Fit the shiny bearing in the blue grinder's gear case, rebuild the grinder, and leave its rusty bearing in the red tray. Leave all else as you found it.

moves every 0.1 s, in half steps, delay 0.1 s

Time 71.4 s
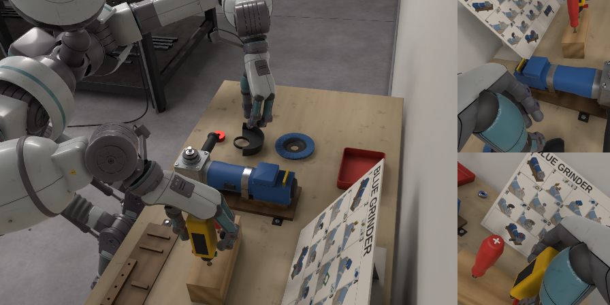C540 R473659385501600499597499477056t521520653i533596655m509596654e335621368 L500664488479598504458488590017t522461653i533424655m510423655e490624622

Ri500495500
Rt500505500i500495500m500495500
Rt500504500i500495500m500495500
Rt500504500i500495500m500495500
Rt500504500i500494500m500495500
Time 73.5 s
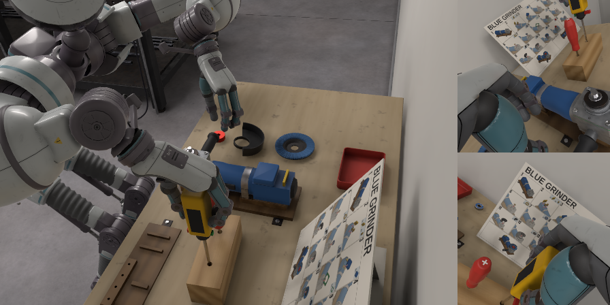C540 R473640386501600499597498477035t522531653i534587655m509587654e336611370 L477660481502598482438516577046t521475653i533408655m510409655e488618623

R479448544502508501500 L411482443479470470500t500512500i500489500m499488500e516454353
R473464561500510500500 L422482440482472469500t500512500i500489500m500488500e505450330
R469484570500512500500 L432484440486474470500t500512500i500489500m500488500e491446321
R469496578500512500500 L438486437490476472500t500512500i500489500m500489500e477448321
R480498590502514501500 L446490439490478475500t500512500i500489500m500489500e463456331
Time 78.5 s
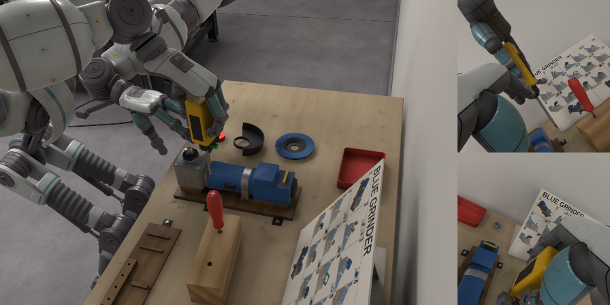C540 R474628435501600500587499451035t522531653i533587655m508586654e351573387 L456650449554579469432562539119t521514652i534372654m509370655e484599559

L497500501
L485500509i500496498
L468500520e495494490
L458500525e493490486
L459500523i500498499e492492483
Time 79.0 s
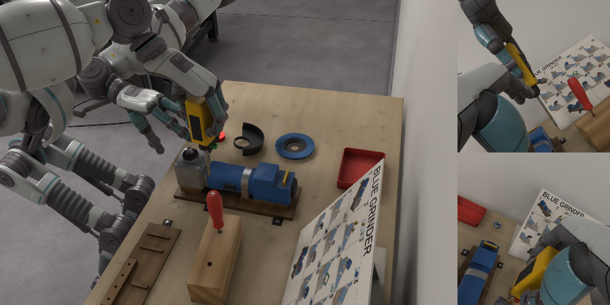C540 R474628435500600500587500451035t522531653i533587655m508586654e350573387 L452650451553579469432562539119t521514652i533372654m509369655e484598558

L474500514
hold
Rt504544482i498475492m500478491
hold
hold
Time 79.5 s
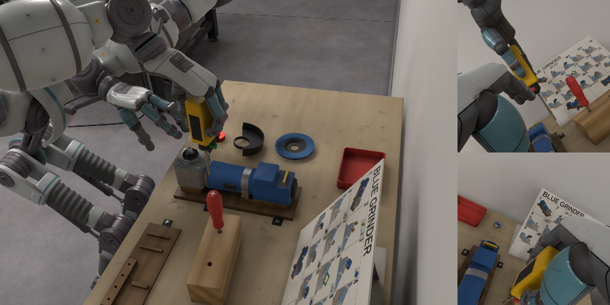C540 R474628435500600500587500451035t522531653i533587655m508586654e350573387 L447650454554579469432562539119t521514652i533375655m509369655e483597555

hold
hold
hold
L522498517503516507500t500491502i501499500m500503500
L543494533507534512500t500488502i501503500m500507500
R499492513500490500500 L556492546509540513500t500486501i501506499m500510499e538524686
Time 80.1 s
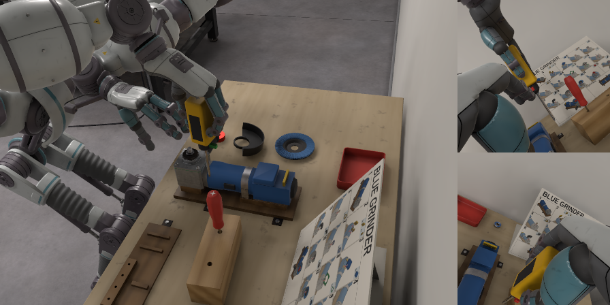C540 R473628434500600500587500451035t522531653i534586655m509587654e351573387 L448650454551580468433560543119t521513652i533376655m509370655e484598561

R493486526500476500500 L558494547509542513500t500488500i500508499m500511500e520530687
R484484525500468500500 L557492541510542511500t500497500i500508499m500511500
R481484526502462501500 L558492542511546512500t500497500i500503500m500505500
R480482535502454501500 L565492547513550513500t500498500i500504500m500505500e477532673
R481480540502452501500 L569492549512550510500t500494500i500502500m500501500e463506650
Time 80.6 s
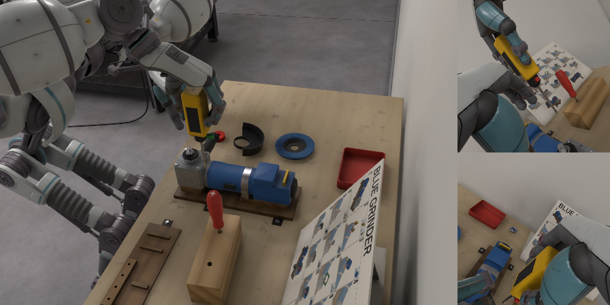C540 R471625440500600500596500472035t521531653i534586655m509587654e348578384 L462648466529588462450548572092t521498653i534386655m509385655e489606608

R484484532502458501500 L560488543509544508500t500482500i499508500m500508499e458480611
R486490522503464499500 L549488534507536507500t500499500i500501500m500502500e464474572
R488494519503468499500 L544490528508532505500t500504500e474484548
R489498517502470501500 L545494526509532504500e489510531
R496506514502480501500 L547492527509532504500e507544519
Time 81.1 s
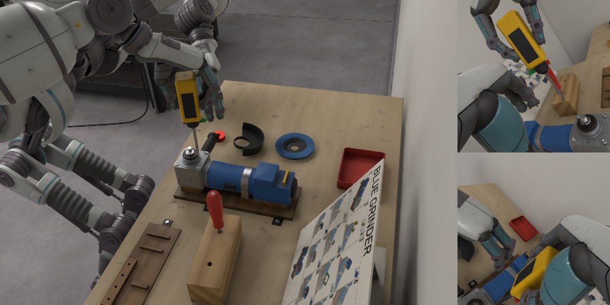C540 R466622448500600501600500509035t521531653i534586655m509587654e347585379 L476647476509593464479537591081t521491654i533390655m509389654e480603634

R498516511 L548492529511532502500e522576507
R498522506 L547494530512534503500e527584496
R498524503 L547496530513536501500e527580484
R497530501 L549494531513540499500e522558476
R497532501 L546496532513538499500
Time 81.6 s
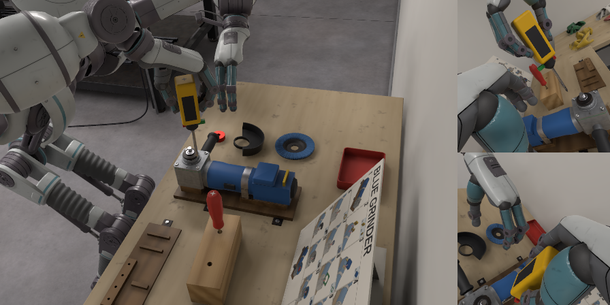C540 R466627451499600501598500518035t521531653i534586655m509587654e347588378 L488645485498596473508527596086t521495653i534389655m509389654e484620635

R500520500 L528494520510524499500
L509500508
hold
hold
hold
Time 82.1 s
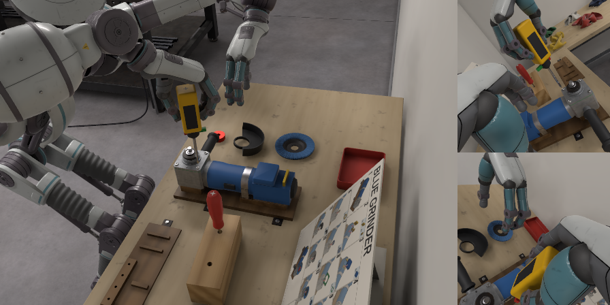C540 R465632451499600502598500518035t521531653i534586655m509587654e347590377 L495644490494598480526521594086t521495653i534389655m509389654e487625631

R500500500 L500500500500500500500
R494506501498500499500
R492512502497500498500 L500500500
R493512500t505544482
R497512501
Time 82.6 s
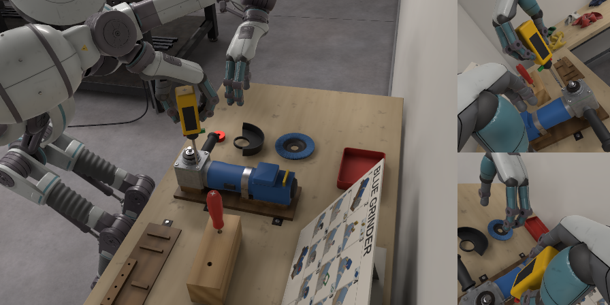C540 R465633451500600500598500518035t521531653i534586655m509587654e347591377 L495644490494598480526521594086t521495653i534389655m509389654e487625631

R500512500
R500510500
R499514502
R500518500
R499520497
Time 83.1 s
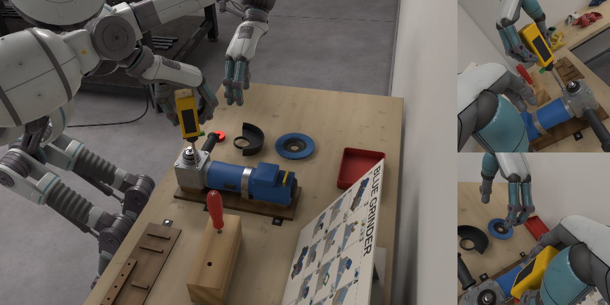C540 R464635451501600500598499518035t522531653i534586654m509586654e346591376 L494644490494598480526521594086t521495653i534389655m509389654e487625631

hold
R501518498
hold
hold
hold
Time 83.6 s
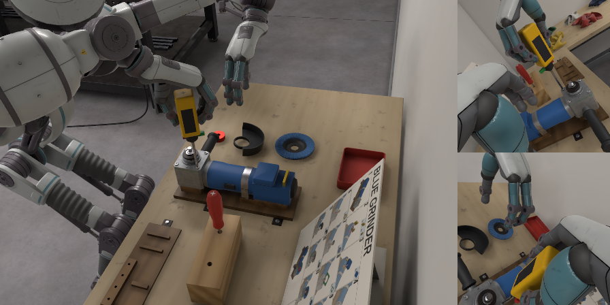C540 R464635451501600500598499518035t522531653i534586654m509586654e346591376 L494644490494598480526521594086t521495653i534389655m509389654e487625631

hold
hold
hold
hold
hold
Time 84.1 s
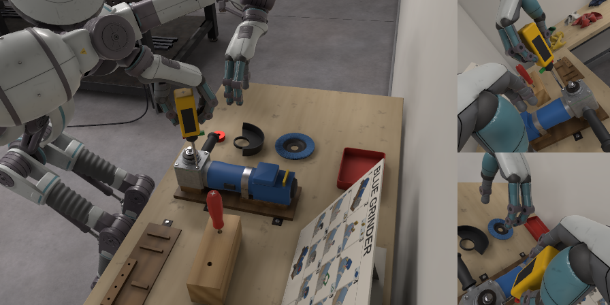C540 R464635451501600500598499518035t522530653i534586654m509586654e346591376 L494644490494598480526521594086t521495653i534389655m509389654e487625631

R501518498
hold
hold
hold
hold
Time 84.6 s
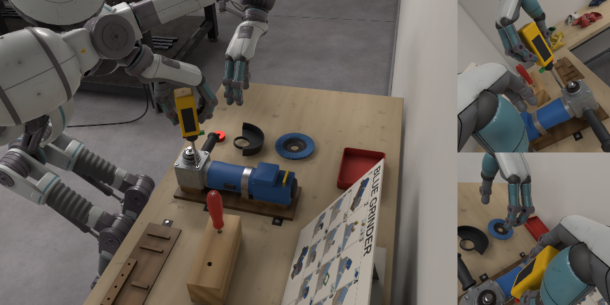C540 R464635451501600500598499518035t522530653i534586654m509586654e346591376 L494644490494598480526521594086t521495653i534389655m509389654e487625631

hold
hold
hold
R502518497
hold
